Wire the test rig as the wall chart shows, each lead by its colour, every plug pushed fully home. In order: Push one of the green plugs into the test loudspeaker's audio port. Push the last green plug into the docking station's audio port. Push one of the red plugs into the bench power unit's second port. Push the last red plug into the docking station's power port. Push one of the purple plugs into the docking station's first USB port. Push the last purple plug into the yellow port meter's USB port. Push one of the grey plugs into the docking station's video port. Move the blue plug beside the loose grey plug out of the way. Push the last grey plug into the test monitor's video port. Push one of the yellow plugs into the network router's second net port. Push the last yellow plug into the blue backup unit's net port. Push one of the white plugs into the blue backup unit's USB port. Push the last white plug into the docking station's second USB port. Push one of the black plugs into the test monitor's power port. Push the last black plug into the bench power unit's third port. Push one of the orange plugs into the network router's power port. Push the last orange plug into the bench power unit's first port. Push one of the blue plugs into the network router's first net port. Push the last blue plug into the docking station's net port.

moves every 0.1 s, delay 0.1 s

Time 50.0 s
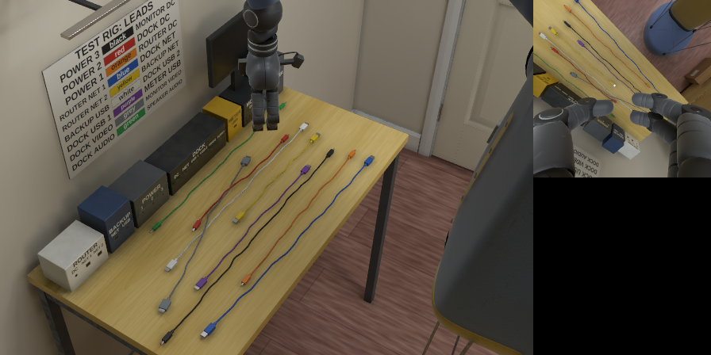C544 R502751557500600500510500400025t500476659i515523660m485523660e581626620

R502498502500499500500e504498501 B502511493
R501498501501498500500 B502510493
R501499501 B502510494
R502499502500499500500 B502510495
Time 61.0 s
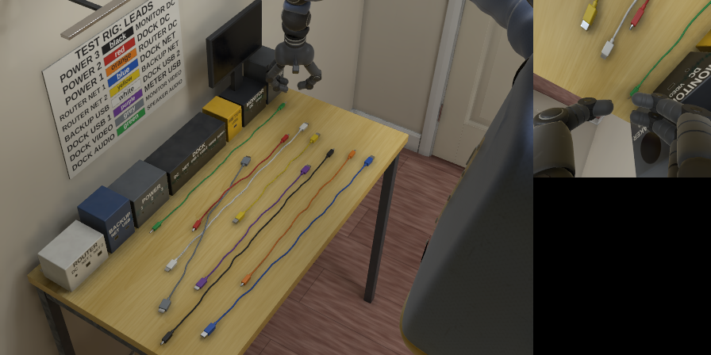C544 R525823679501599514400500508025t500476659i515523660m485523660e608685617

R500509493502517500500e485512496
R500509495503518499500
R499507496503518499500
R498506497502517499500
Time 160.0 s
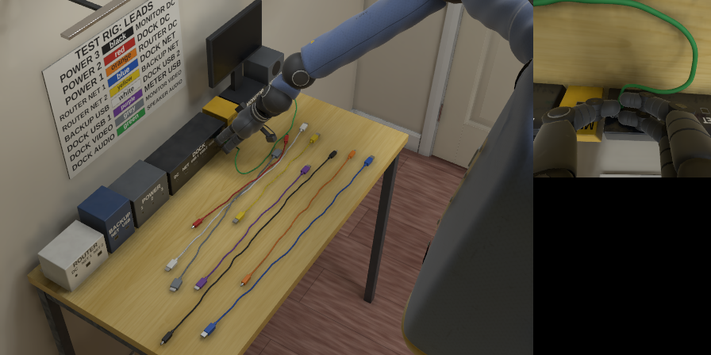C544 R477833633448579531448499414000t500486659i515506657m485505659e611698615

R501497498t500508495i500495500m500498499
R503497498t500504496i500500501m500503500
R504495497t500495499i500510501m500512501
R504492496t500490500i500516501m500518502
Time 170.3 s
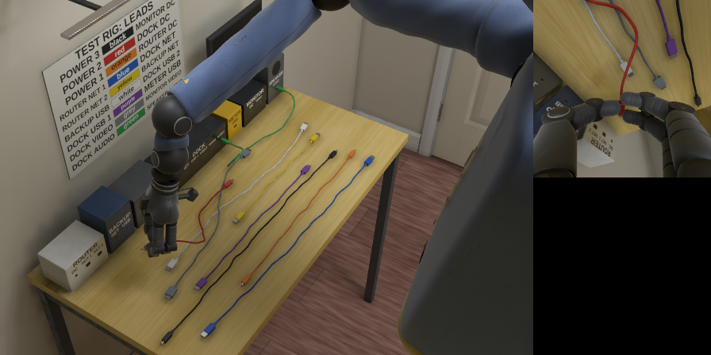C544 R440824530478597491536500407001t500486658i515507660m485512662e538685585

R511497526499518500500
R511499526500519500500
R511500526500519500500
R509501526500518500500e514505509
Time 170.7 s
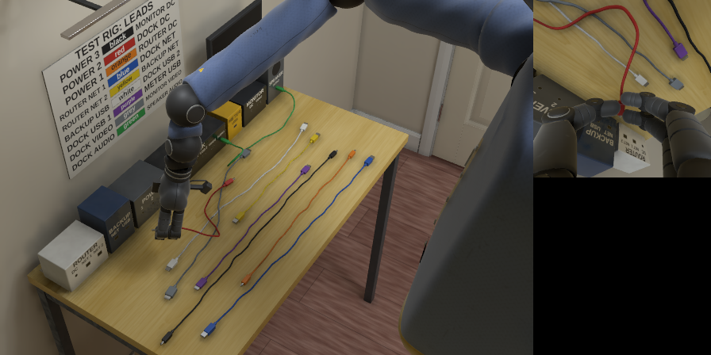C544 R445823542476597497508499400001t500486658i515507660m485512662e547688592

R507502527500518500500e512506507
R504504527501519501500e510508505
R503507526501519501500e508510503
R498510524500519500500e503512499
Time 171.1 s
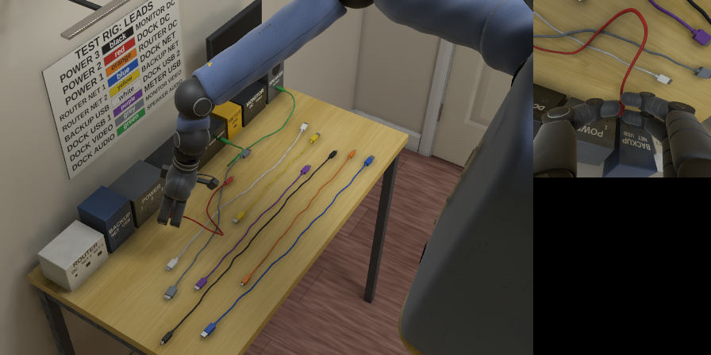C544 R448825555476597504480499402001t500486658i515507660m485512662e554690595

R495513522500519500500e498515495
R492513517501518501500e494516492
R491511511501517501500e492515490
R493508505500511500500
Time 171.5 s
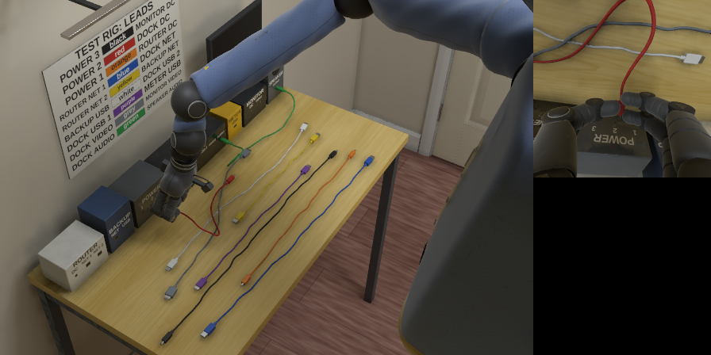C544 R445831564477597510453498412001t500486658i515507660m485512662e554695594

R496504503
hold
R500499499
hold
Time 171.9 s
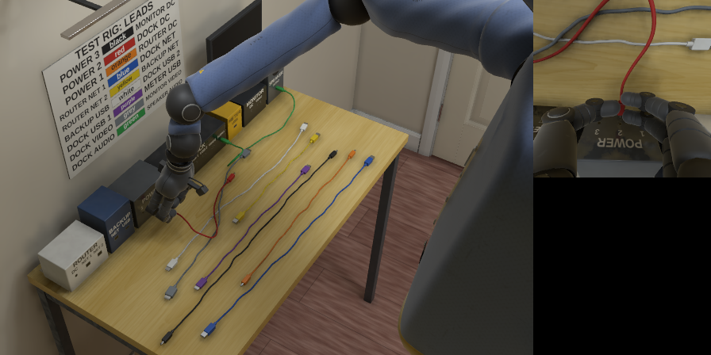C544 R444834566478597511447498415001t500486658i515507660m485512662e552698592

hold
hold
R492500502501500502500
R485500506
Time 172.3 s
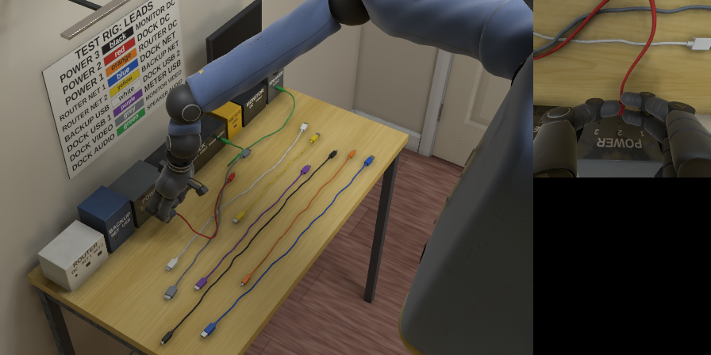C544 R443834566478597512447498415001t500486658i515507660m485512662e552698592

R488500506501500502500
R494500503
R497499502
R496498501
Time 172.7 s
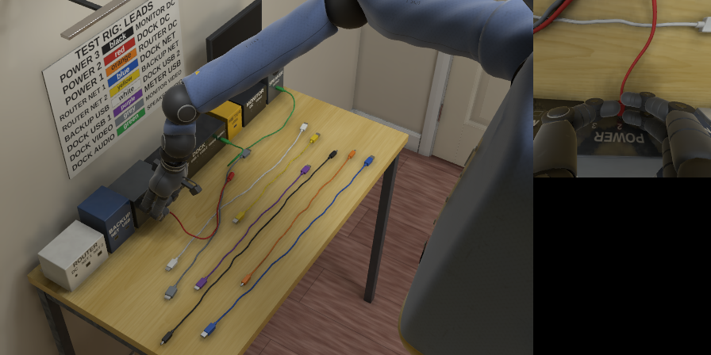C544 R439835568476596513447498415001t500486658i515507661m485512661e550699591

R496498502
R495498502
hold
hold
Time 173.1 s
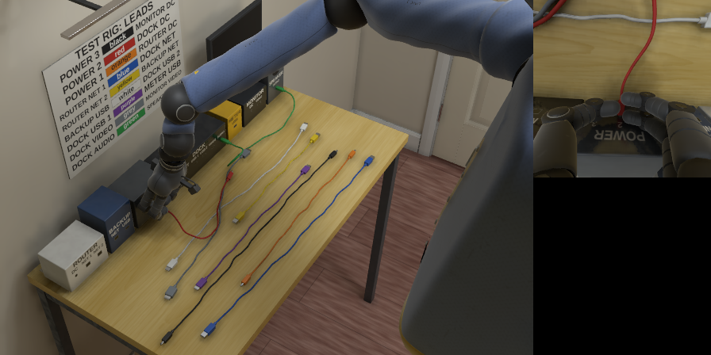C544 R438835569476596513447498415001t500485658i515507660m485511661e550699590

hold
R497497501503500504500t500506497i500495497m500493496
R496497501506500509500
R496496502507500511500i500495498m500494497e512502508
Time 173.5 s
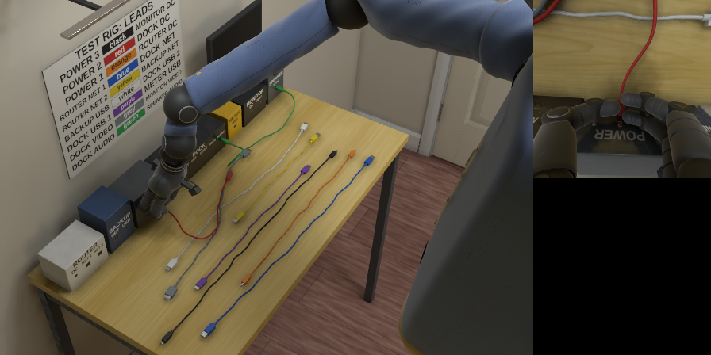C544 R438835569472595516448498415001t500485658i515507660m485511661e550700591

R495496502507500512500t500505498i500496498e511502507
R494495502507500512500e512503507
R495496502507500512500e510505505
R495496501507500512500
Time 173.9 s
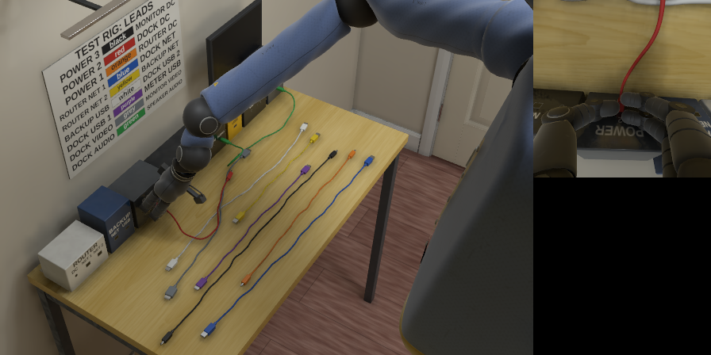C544 R436834570457587525448499415000t500485659i515507659m485508660e556701594

R495496502506500511500m500499499
R495496502504500507500i500497500
hold
hold
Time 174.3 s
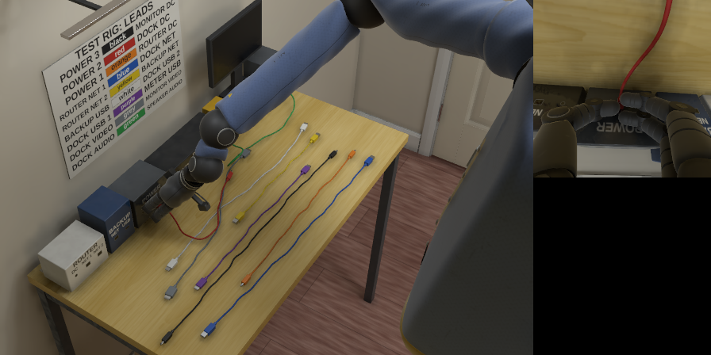C544 R436833570448579531448499415000t500485659i515506658m485506658e559702596

hold
hold
R498497500
R502497498t500506497
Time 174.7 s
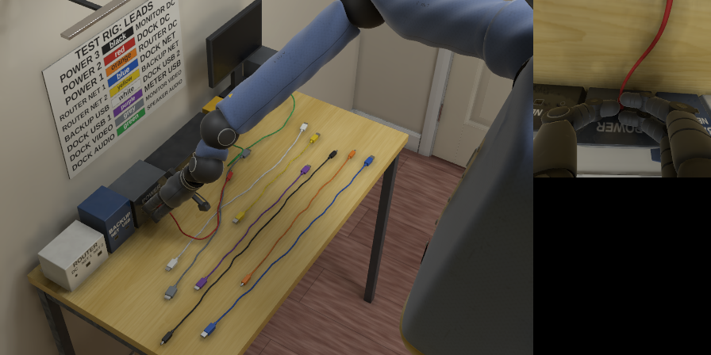C544 R436833570448579531448499415000t500485659i515506658m485506658e560702596

R503497496t500502498i500501501m500504501
R504496496t500495499i500510501m500512502
R504492495t500490501i500515501m500516502
R506489496500501500500t500490501i500514501m500513501
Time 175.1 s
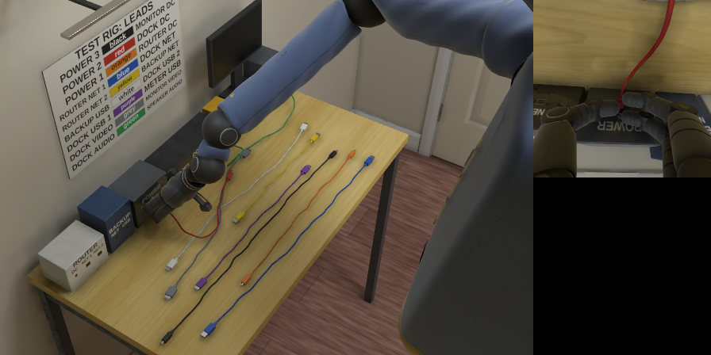C544 R437832569447579531448499415007t500483658i515512659m485513660e561702596

R510488500499508498500t500494500
R514488504498514496500e499504498
R517488508497517496500e498505497
R519488512497518496500e500506498
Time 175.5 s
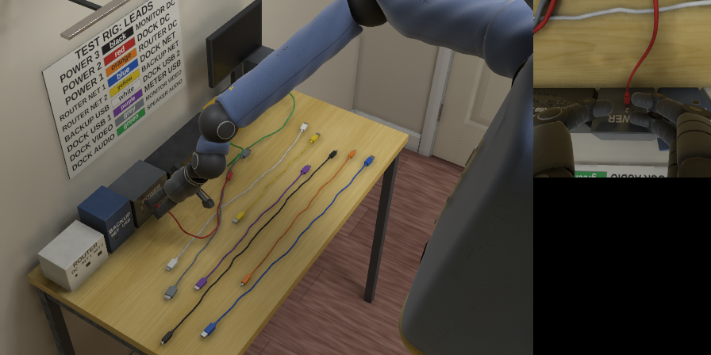C544 R442828570454581536437499423025t500475659i515523660m485523660e562702597

R521490515496519495500e500507498
R521491517496519495500e499506497
R520493517496518495500e498505497
R519495518496518496500
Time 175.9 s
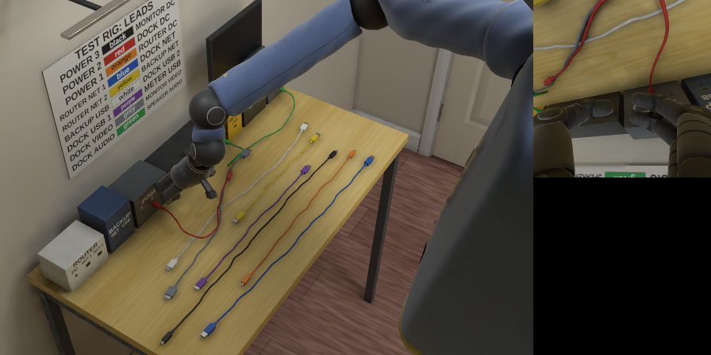C544 R452824577469586541418498443025t500475659i515523660m485523660e563704597

R519496519496519496500
R519497520496519497500
R518498520496518497500
R519499520495518497500
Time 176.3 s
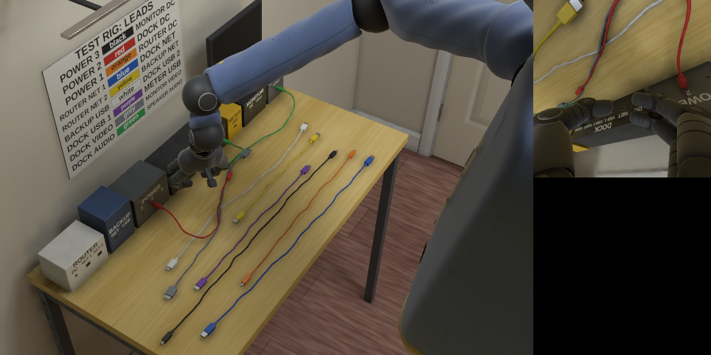C544 R461823586484590541406498467025t500475659i515523660m485523660e565706598

R520500519495518498500e501496502
R521502519495518498500e499487504
R520502519495518499500e499487504
R520504518495517499500e502488505
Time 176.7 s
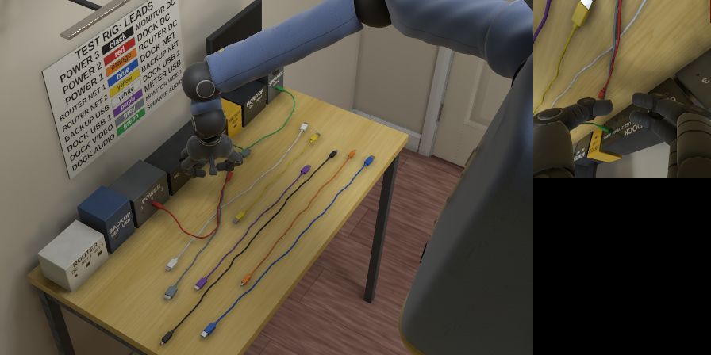C544 R470825595497593536400499494025t500475659i515523660m485523660e566704599

R520507518494517499500e505495504
R518508517494518500500e508504503
R514509515495518501500
R511509512495517501500
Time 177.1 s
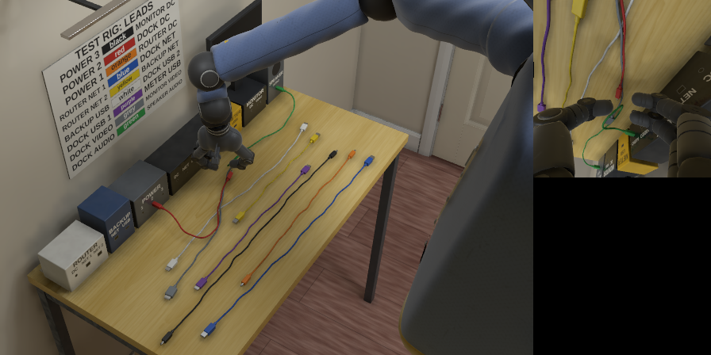C544 R479829603505596528402499521025t500475659i515523660m485523660e569701601

R506506508496513501500
R502504505497509501500
R500501502499505500500
hold
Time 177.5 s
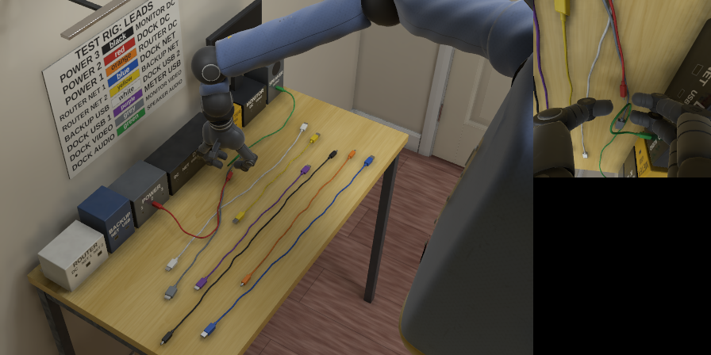C544 R481832607509597521408500539025t500475659i515523660m485523660e572704602

R500498498500500500500
hold
R500499498499499501500
R500505496495497503500
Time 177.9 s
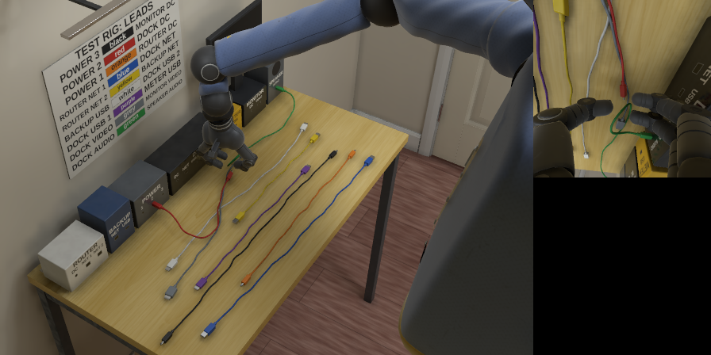C544 R481832607509597521408500539025t500475659i515523660m485523660e571705601

R501512495490495504500
R501516496487493505500
R500515498488493505500
R500513498492496503500
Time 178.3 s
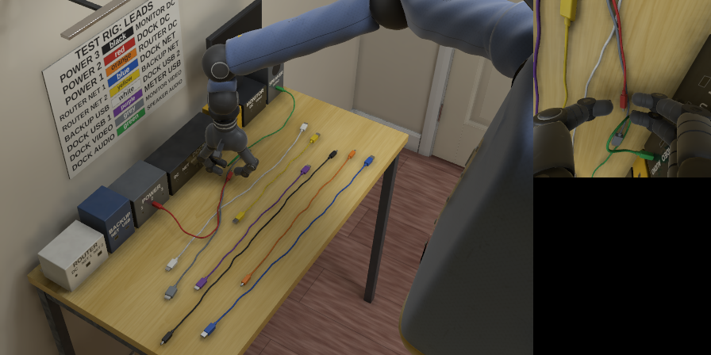C544 R481838605502600506405500531025t500475659i515523660m485523660e577707603

R500510498
R500505498
R502503498
R507501497
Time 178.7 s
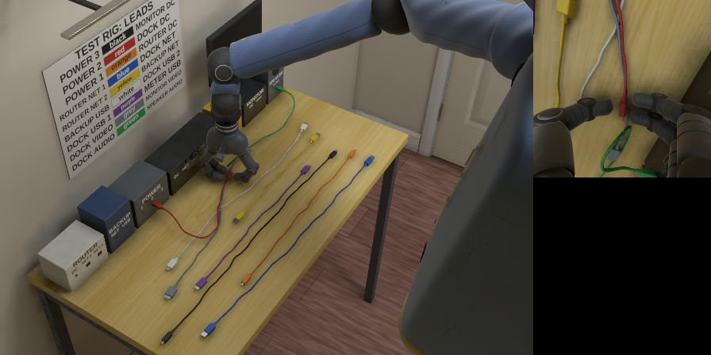C544 R481842604501600502404500529025t500475659i515523660m485523660e579710602

R513499496
R515498495e511498505
R515498495
R514498494
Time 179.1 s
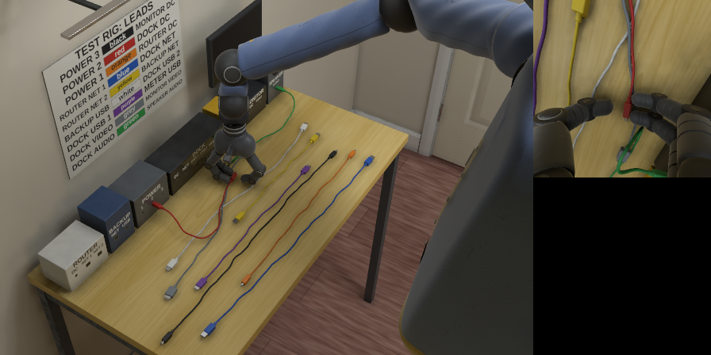C544 R486843603500600502404499529025t500475659i515523660m485523660e583710604

R514499495
R508497497
R501492498501500500500
R497481499505504498500
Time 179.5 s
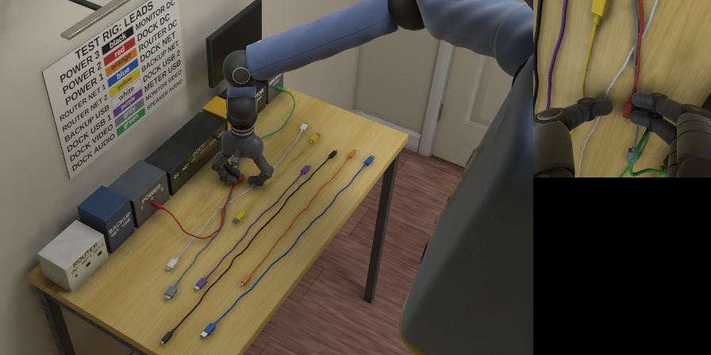C544 R490842602500600502404499529025t500475659i515523660m485523660e588710606

R496473499510507496500
R497476498513509495500e475489494
R497483498512509495500e469488492
R498491498508505496500e477492493
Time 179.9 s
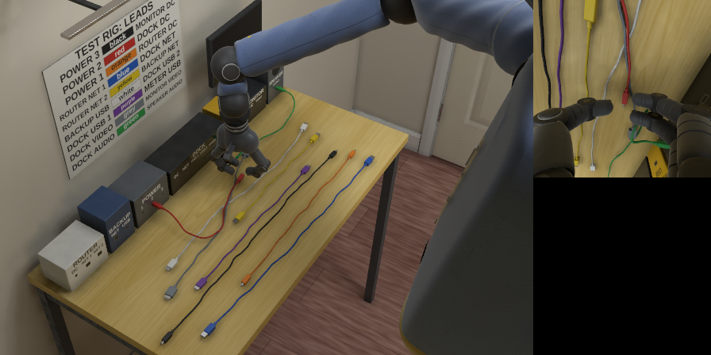C544 R489833602506599516408499539025t500475659i515523660m485523660e583705606

R499496499
hold
hold
R499505498493501503500
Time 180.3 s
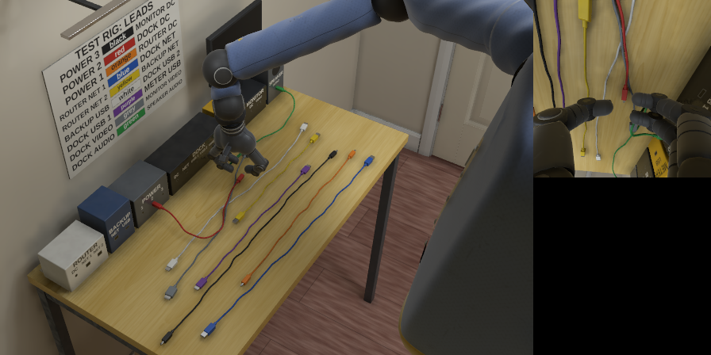C544 R488832603509597520409500542025t500475659i515523660m485523660e577703604

R497512498485501507500
R499515500482501508500
R499514500483501508500
R500512500490501506500
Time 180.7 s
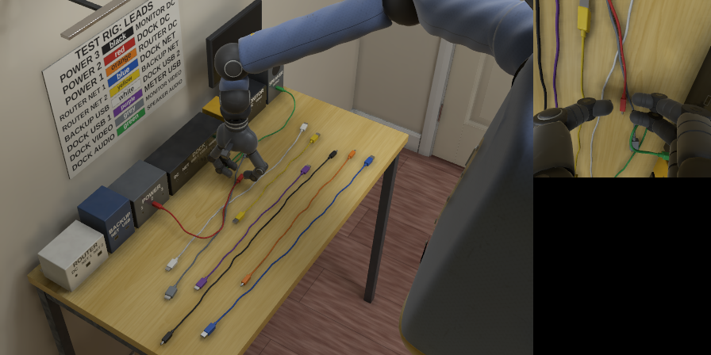C544 R487838602501600500410501543025t500475659i515523660m485523660e584707606

R499509499496500503500
R500506498
R501503498
R507501496
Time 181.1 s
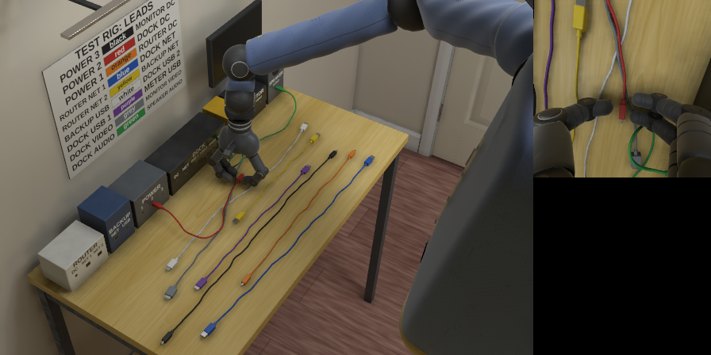C544 R487842602497600494410500544025t500475659i515523660m485523660e588710606

R513499493
R515498492e512499504
R515498492e510498504
R514499492
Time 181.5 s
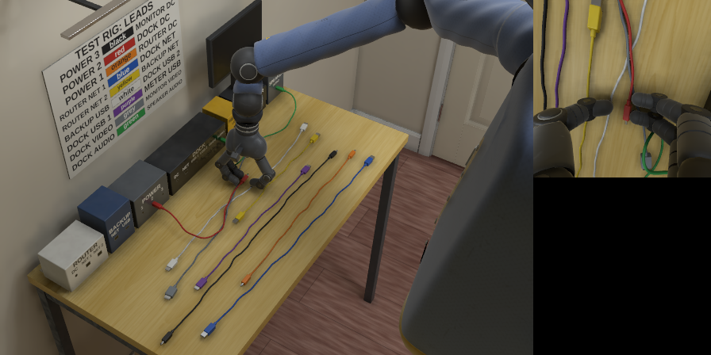C544 R492842599497600494410500544025t500475659i515523660m485523660e592710607

R513498493
R507496495
R501493498501501500500
R498486500505504497500
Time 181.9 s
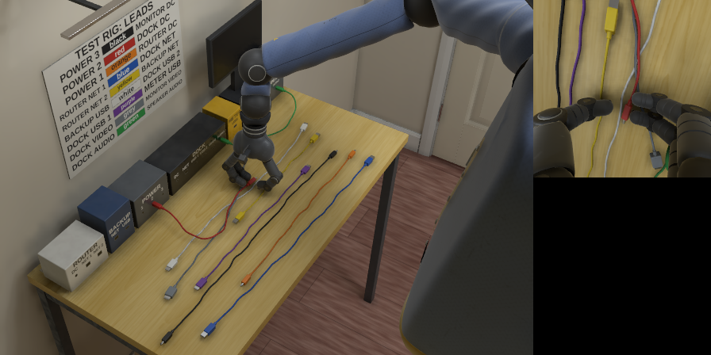C544 R496842597497600494410500544025t500475659i515523660m485523660e597709609

R498480501509507495500
R497479501511509494500
R497483501511509493500e470492493
R497488500511509492500e462489491
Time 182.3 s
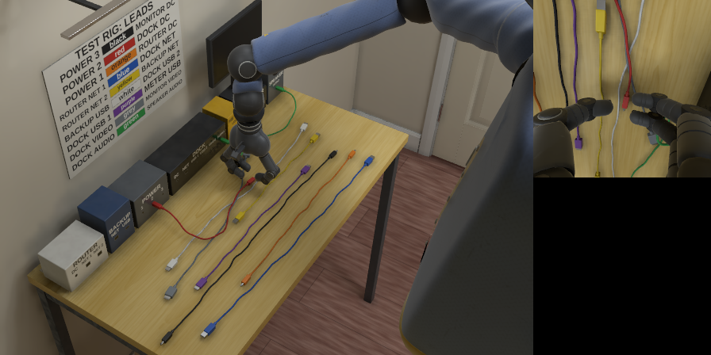C544 R495834599503600507415499553025t500475659i515523660m485523660e592707608

R497492501511509492500e461486490
R499495501507505495500e472492492
hold
R501498499501500499500
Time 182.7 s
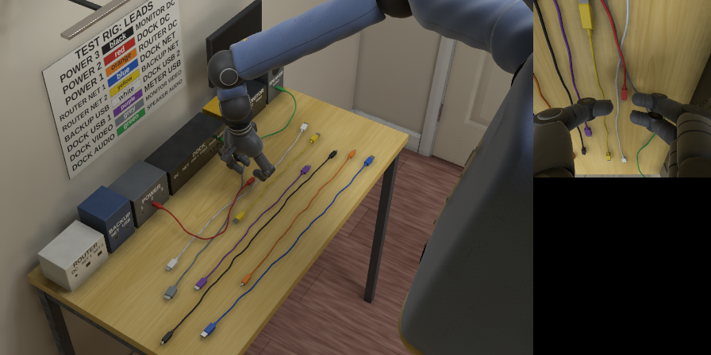C544 R495832600513598517421500561025t500475659i515523660m485523660e579702606

hold
R500498498
hold
hold
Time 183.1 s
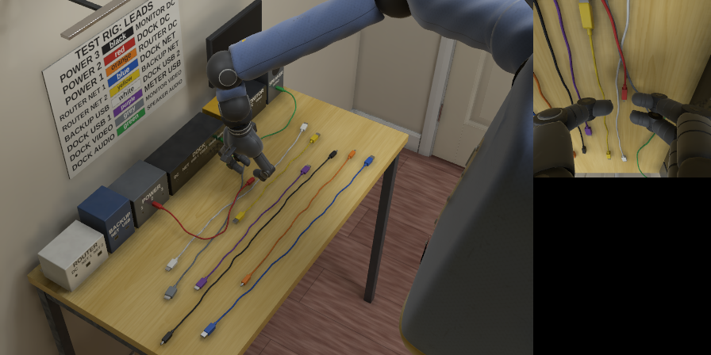C544 R495832600513597518421500561025t500475659i515523660m485523660e578701605

R500498498
hold
hold
hold
R501500496505501496500e480497492
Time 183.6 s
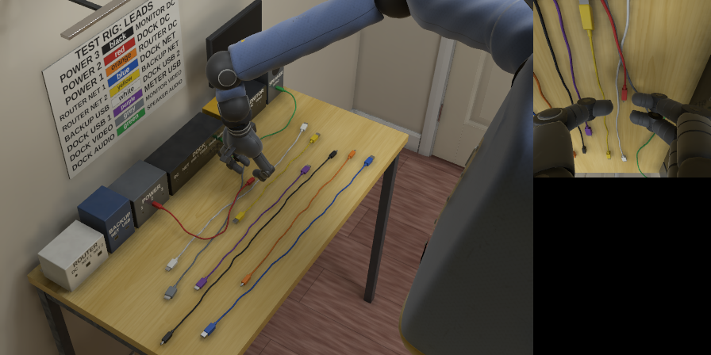C544 R495832600513597518421500561025t500475659i515523660m485523660e578701605

R502501494511501492500e462498483
R501501492513500490500e456502477
R502502492513500490500e449497473
R502503492514500490500e441485468
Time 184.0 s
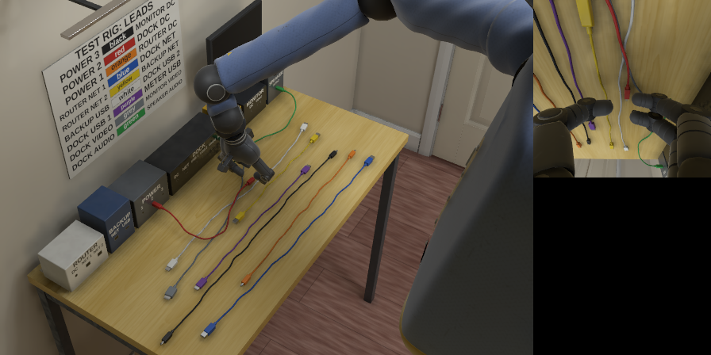C544 R496833598523593529421500562025t500475659i515523660m485523660e566701600

R502503494514500490500e437482462
R502502495514500489500e437486455
R502503495514500489500e440493449
R501503496513500490500e445499446
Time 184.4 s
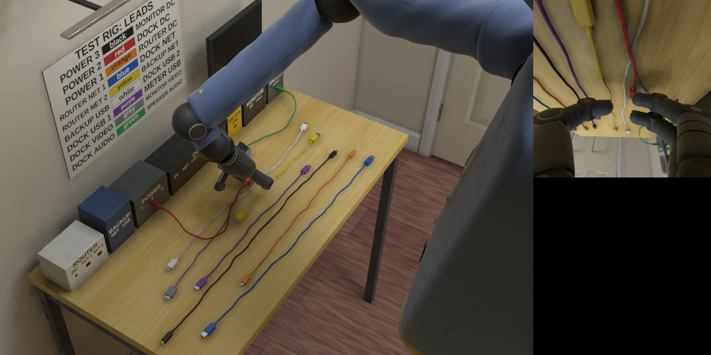C544 R497835596536581546421500562025t500475659i515523660m485523660e541693585

R501504497512500491500e450505444
R500503497509500494500e468509459
R499503497
R501506499
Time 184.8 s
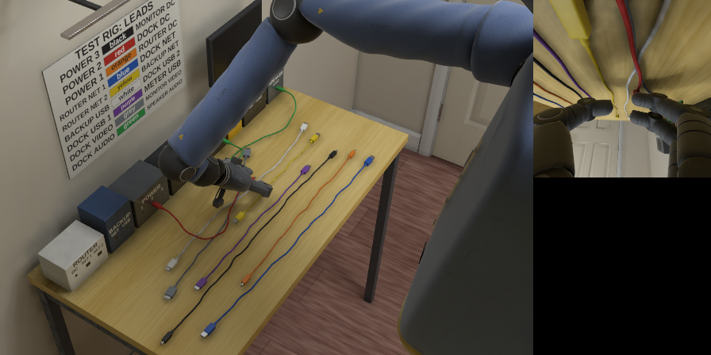C544 R497837595545568558421500562025t500475659i515523660m485523660e522693566

R501508500
R500506499
R500503498
R501502499
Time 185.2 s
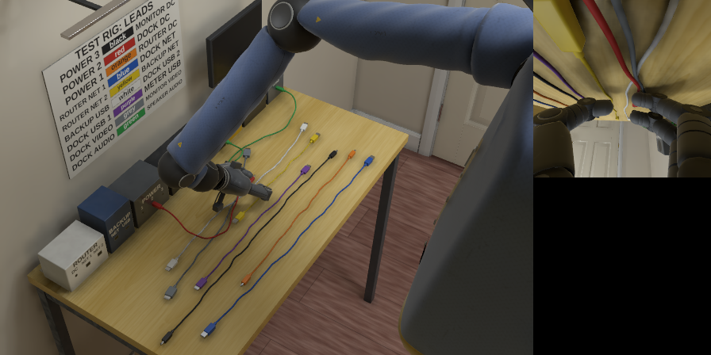C544 R497840595546567559421500562025t500475659i515523660m485523660e521697564

R502501500
R505501504
R508501509
R511501512
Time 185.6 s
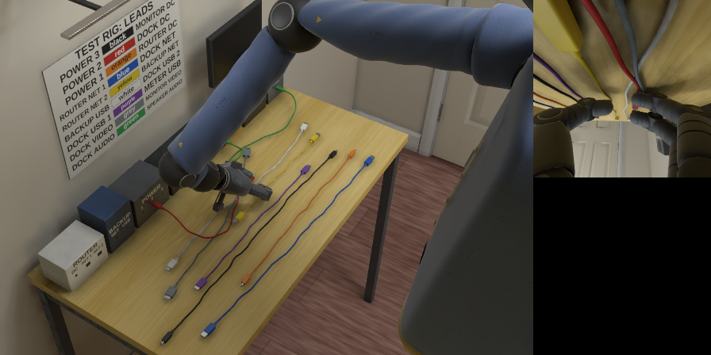C544 R498840596545567559421499562025t500475659i515522659m485523660e522697564

R512500514i500503503
R513500514e505500506
R512500514
R509500510i500504504
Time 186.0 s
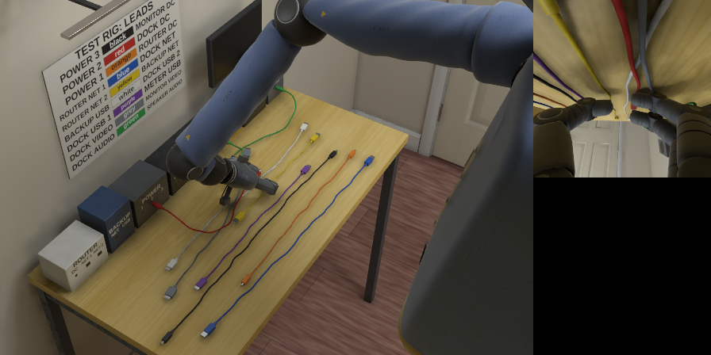C544 R502840602545567559421499561025t500475659i515521658m485523660e524695569

R506500506
R503498502i500505504
R502495501499500500500
R502492501495500503500
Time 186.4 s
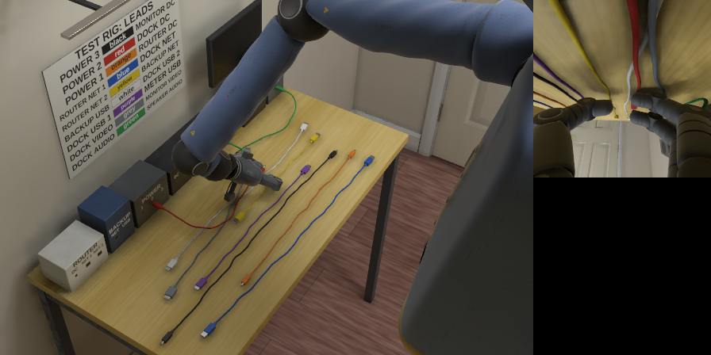C544 R504840605545567559421499561025t500475659i515522660m485523660e526694571

R502489501489500507500e529479536
R501487501486500510500i500500499e543480547
R499485503485501511500i500498498e551484548
R498486504485501511500i500497498e551486543
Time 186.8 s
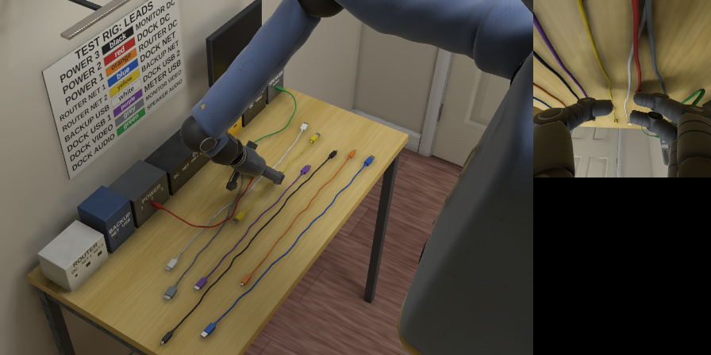C544 R504837606538578549421500561027t500475659i515526662m485523660e538686584

R496488506485500512500e552491539
R495491505485500512500e557500536
R496493506486500511500e555507530
R497495505488500509500e546510522
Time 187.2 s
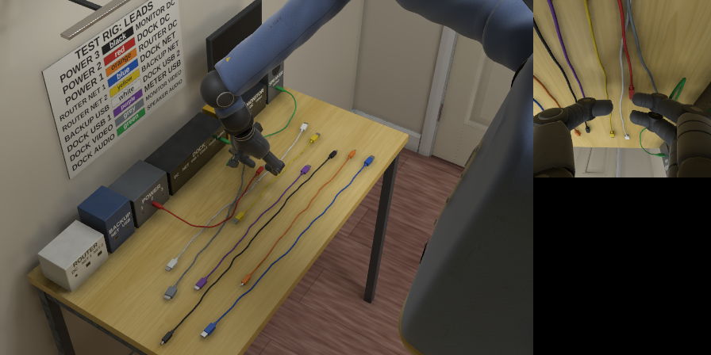C544 R502833608524592531421500561026t500475659i515523660m485523660e561681601

R498497504491500507500e535509515
R499498501495500505500e519505508
hold
hold
